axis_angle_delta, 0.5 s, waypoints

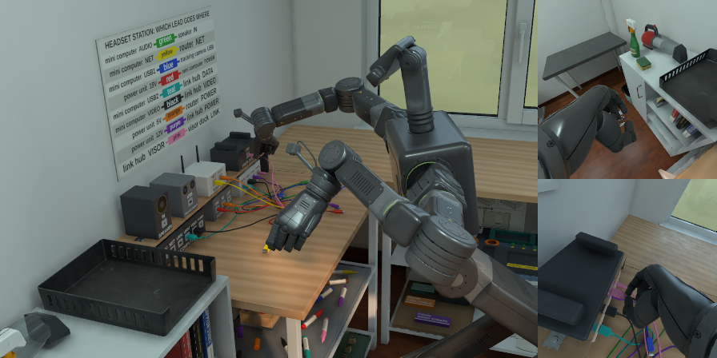R 516 -590 126, 35 -14 -93, -39 -92 -1, 0, tips 14 41 108, 18 55 109, 7 45 64, -10 42 57, -22 41 51. L 401 334 268, 35 -22 -91, -53 -85 0, 7, tips 17 -31 107, 18 -62 108, 6 -43 74, -10 -40 66, -22 -39 60. Base. Camera 333 1512 907, 6 -92 -38, -100 -5 -6

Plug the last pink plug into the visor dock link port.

right position: 0.0 0.2 0.2; rotation: -0.22 -0.66 0.71 0.3; gripper: 0.8; thumb: 0.3 -1.0 -0.1; index: -0.1 0.9 -0.1; middle: -0.1 -0.1 0.9; ring: 0.0 -0.2 0.8; little: 0.1 -0.2 0.8
left position: -0.1 0.1 0.0; rotation: -0.97 -0.26 0.00 0.1; gripper: 0.6; thumb: 0.0 0.0 0.0; index: 0.0 0.0 0.0; middle: 0.0 0.0 0.0; ring: 0.0 0.0 0.0; little: 0.0 0.0 0.0
base: 0.0 0.0 -0.1
